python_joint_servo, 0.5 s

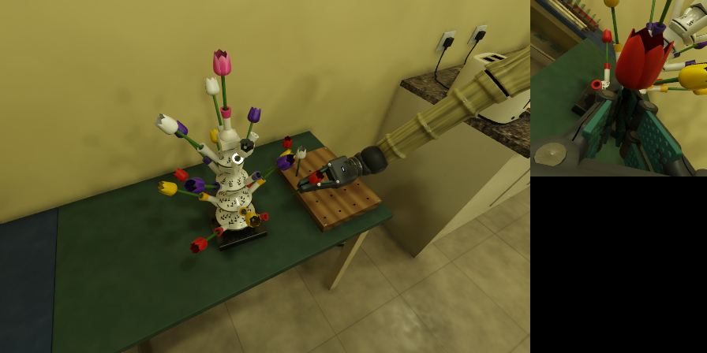R joints 106 36 24 96 66 -52 -4, 777 -127 137, 27 95 -17, 89 -18 41, 6. Torso joints 731. Base. Camera 438 276 706, 55 -42 -72, -58 -82 3
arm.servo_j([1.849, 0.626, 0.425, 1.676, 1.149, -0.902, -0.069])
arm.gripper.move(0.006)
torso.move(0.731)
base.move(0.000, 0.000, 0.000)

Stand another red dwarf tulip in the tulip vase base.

arm.servo_j([1.755, 0.583, 0.503, 1.631, 1.005, -1.050, -0.302])
arm.gripper.move(0.000)
